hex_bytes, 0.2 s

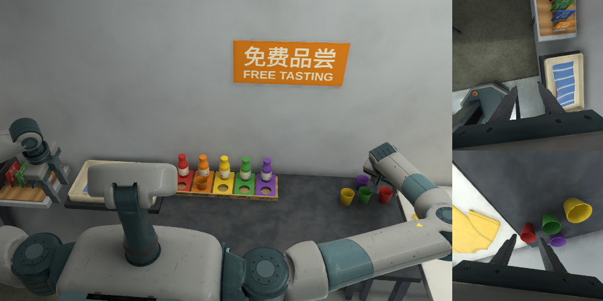R 549 1001 1006, 34 87 36, -73 0 68, 59. L -535 887 896, 1 98 18, 10 -18 98, 59. Base. Camera 1076, -1 63 77, 100 1 0

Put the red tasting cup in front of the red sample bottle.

7FF80284E7F17FA80B8918008008008008008008A0800800800
